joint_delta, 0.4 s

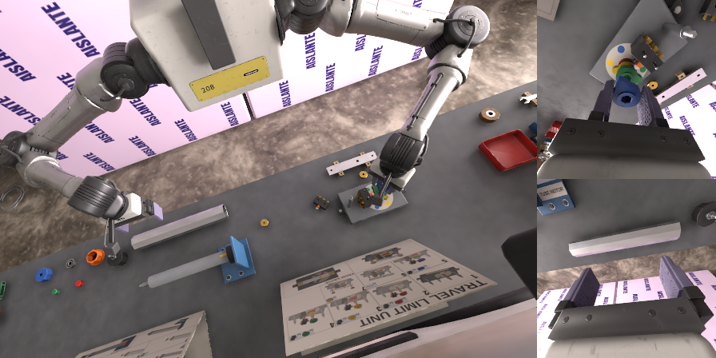R joints 5 76 -12 138 -104 96 -131, 316 -371 223, 0 0 -100, 0 -100 0, 94. L joints 55 64 -77 117 68 -81 -5, 418 320 123, 1 0 -100, -85 -52 -1, 39. Torso joints 446. Base. Camera 659 24 851, -46 -3 -89, 28 94 -18

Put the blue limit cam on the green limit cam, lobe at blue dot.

L476488490475477527491463 B500500500
